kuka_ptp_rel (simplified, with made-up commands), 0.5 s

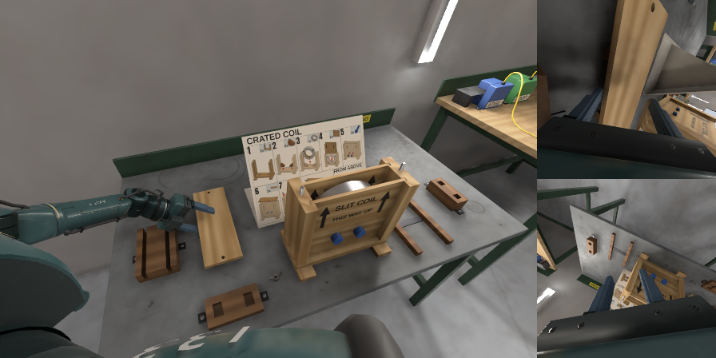R joints 69 81 -59 123 78 -75 -29, 449 -328 384, 48 10 -87, -84 34 -42, 44. L joints 34 58 -68 61 -35 39 -10, 488 379 56, 46 -58 -67, 42 -52 74, 81. Torso joints 489. Base. Head 19 43. Camera 107 27 681, 69 24 -69, 33 -94 0

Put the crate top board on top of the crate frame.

L: PTP_REL {A1 0.24, A2 -1.62, A3 -0.10, A4 -1.61, A5 -0.28, A6 -0.05, A7 -0.25}
